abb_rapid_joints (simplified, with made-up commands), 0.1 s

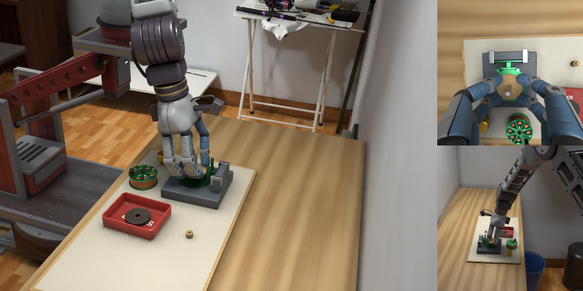R joints 55 50 91 24 35 13, 676 -496 61, 25 4 -97, 6 -100 -3, 21, tips 19 -18 146, 18 19 146, -18 19 146, -18 -22 146. Torso joints 450. Base. Camera 964 -1209 561, -27 82 -51, 94 34 4
MoveAbsJ [55.3,49.9,91.4,23.6,34.7,12.6], v10, fine, tool0;
g_MoveTo 21.1;
Set_thumb [19.0,-18.5,146.3];
Set_index [18.4,18.6,146.3];
Set_middle [-18.4,18.9,146.1];
Set_ring [-18.4,-21.9,146.4];
Set_torso [450.4];
Set_base [0.0,0.0,0.0];

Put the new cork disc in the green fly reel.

g_MoveTo 24.1;
Set_thumb [19.0,-20.5,146.3];
Set_index [18.4,20.6,146.2];
Set_middle [-18.4,20.0,146.1];
Set_ring [-18.4,-22.3,146.5];
Set_base [-0.1,0.0,0.0];
